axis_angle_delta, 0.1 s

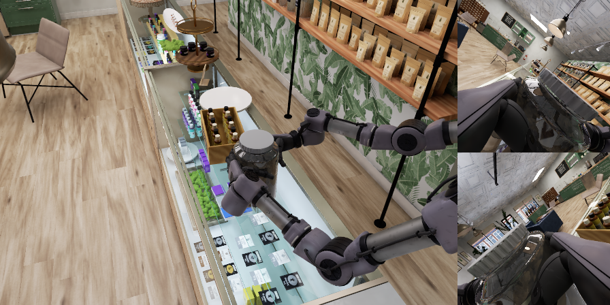R 666 161 1182, -25 93 -25, 97 26 -1, 96, tips 9 -36 108, 29 129 109, 5 127 113, -18 124 111, -42 112 97. L 657 192 1180, 8 -97 -25, -100 -8 1, 96, tips 10 37 107, 29 -132 105, 5 -130 109, -18 -127 108, -43 -116 92. Base. Camera -32 850 1969, 62 -49 -62, -63 -78 -2

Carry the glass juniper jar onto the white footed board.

right position: -0.3 1.6 2.6; rotation: -0.28 -0.46 0.84 1.3; thumb: 0.5 0.7 0.5; index: -0.1 -1.1 0.7; middle: 0.0 -0.7 0.3; ring: 0.0 -0.3 0.2; little: 0.0 0.0 0.0
left position: 0.4 -1.1 2.6; rotation: 0.63 -0.32 -0.71 1.2; thumb: 0.5 -0.4 0.4; index: -0.1 0.7 0.5; middle: 0.0 0.4 0.1; ring: 0.0 0.2 0.1; little: 0.0 0.0 0.0
base: 0.0 0.0 0.0
